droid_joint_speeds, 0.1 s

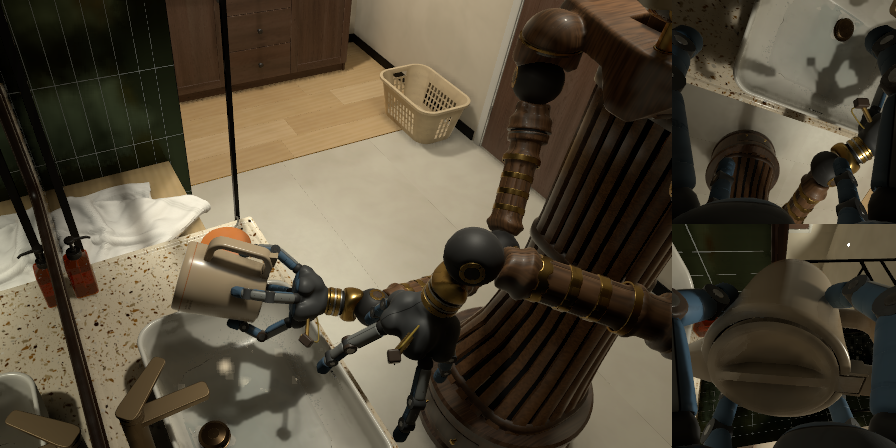R joints -51 41 49 74 63 33 -54, 957 -109 290, 86 -49 15, -44 -56 70, 123, tips 0 -73 179, 69 -2 179, -1 70 179, -73 -2 179. L joints 45 98 -83 89 -90 80 25, 834 233 378, 30 -11 -95, 89 -32 32, 195, tips 0 110 179, 110 0 179, 0 -110 179, -110 0 179. Torso joints 360. Camera 1207 619 1188, -40 -62 -68, -87 48 7

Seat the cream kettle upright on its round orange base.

[0.00, 0.00, 0.00, 0.00, 0.00, 0.00, 0.00, 0.44, 0.000, 0.000, 0.000, 0.000, 0.000, 0.000, 0.000, 0.000, 0.000, 0.000, 0.000, 0.000, 0.00, 0.00, 0.00, 0.00, 0.00, 0.00, 0.00, 0.00, 0.000, 0.000, 0.000, 0.000, 0.000, 0.000, 0.000, 0.000, 0.000, 0.000, 0.000, 0.000, 0.000]
